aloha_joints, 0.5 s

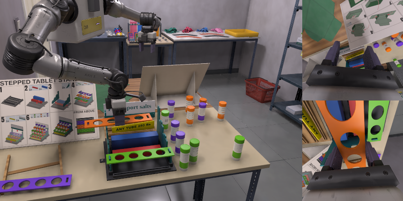R joints 50 70 -83 116 64 -68 19, 379 -367 190, 1 1 -100, 51 -86 0, 58. L joints 58 50 -69 140 74 -103 -13, 329 188 349, 0 0 -100, 99 -13 0, 60. Torso joints 531. Base. Camera 752 -1194 695, -25 87 -42, 96 28 2
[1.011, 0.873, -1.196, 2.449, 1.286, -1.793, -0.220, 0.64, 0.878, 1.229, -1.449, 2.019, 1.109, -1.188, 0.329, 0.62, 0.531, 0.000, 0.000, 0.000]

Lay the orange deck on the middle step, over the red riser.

[1.011, 0.874, -1.196, 2.449, 1.286, -1.792, -0.220, 0.64, 0.874, 0.996, -1.431, 1.693, 1.119, -1.183, 0.254, 0.53, 0.531, 0.000, 0.000, 0.000]
